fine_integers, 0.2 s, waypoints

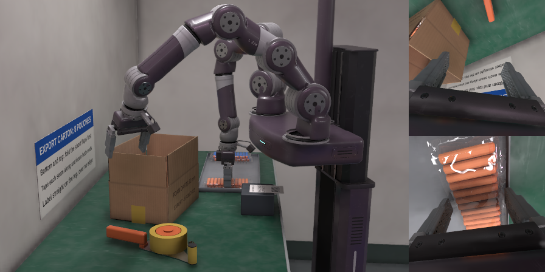R 172 -316 35, 0 0 -100, 26 97 0, 94. L 562 107 284, 18 -38 -91, 90 43 -1, 94. Base. Camera 582 1532 658, -16 -96 -23, -99 17 0
17180,-31639,3486,4067,31134,-26,9400,56158,10748,28407,14716,23364,-3283,9400,0,0,0

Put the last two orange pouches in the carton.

17160,-32062,3003,4061,31142,-70,9400,56173,10743,28370,14718,23374,-3277,9400,5,-5,6
